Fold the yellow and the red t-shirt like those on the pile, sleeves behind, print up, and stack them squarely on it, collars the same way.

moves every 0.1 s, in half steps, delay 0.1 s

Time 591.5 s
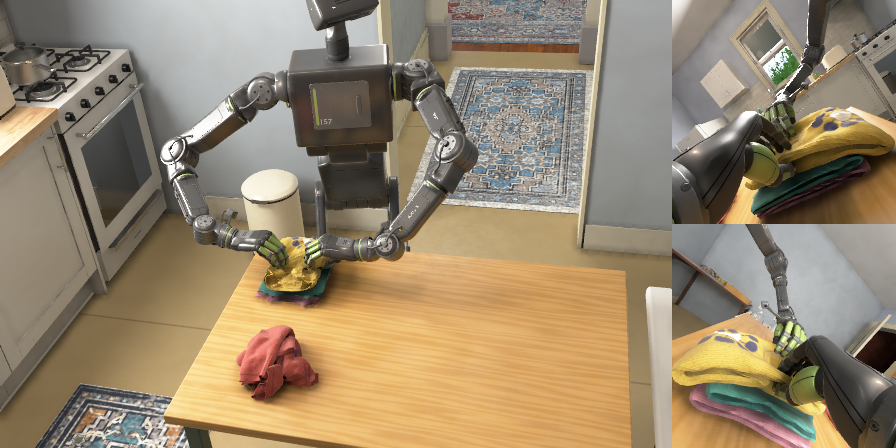C534 R436822682561577479573436475009t515535625i521556626m504561625r488565621l473565609e363778761 L461821675438576517574565480018t515471624i521440625m504436625r487439622l472437609e557754692

R501502502m500495500r500496500l500495500 Lt500495500i500505500m500504500r500506500l500505500
Rt500506500i500493499m500495500r500496500l500495500 Lt500495500i500505500m500505500r500506500l501505500
R501498502t500509499i500492498m500495500r500496500l500495500 Lt500495500i500505500m500505500r500506500l501505500
Rt500507499i500496499m500494500r500496500l500495500 Lt500494500i500506500m500505500r500506500l500505500
Rt500505498m500494499r500496500l500494500 Lt500494500i500507499m500505500r500505499l500505500
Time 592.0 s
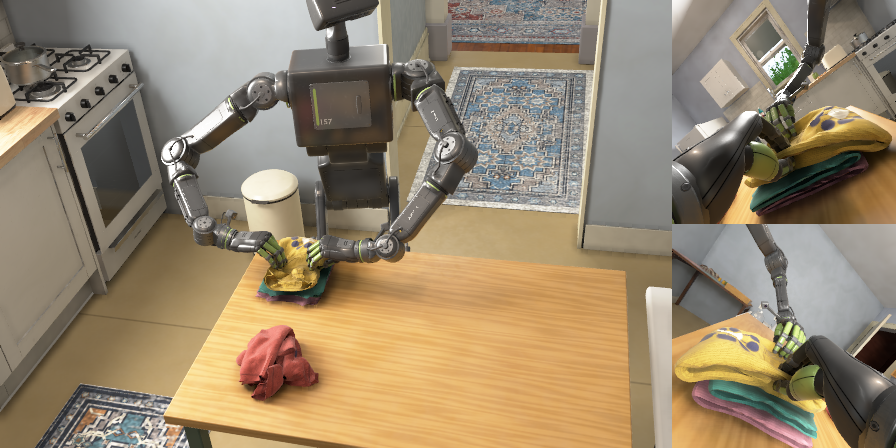C534 R436823682561577480572436475003t515537626i521553627m504555626r488559621l472557609e363778761 L461822675438576517574565480005t515464625i521446626m504443625r487448622l473445609e557755692

Rm500493499r500496500l500494500 Lt500493499i500507498m500505500l500504500
Rt500512496i499492497m500497498r500490500l500495500 Lt500494499m500505500
Rt501518494i499489496m500497497 Lt500495499i500503499m500506500
Rt501523493i499487496m501496497r500494500 Lt500495498m500506499
Lt500487496i499506498m500502498
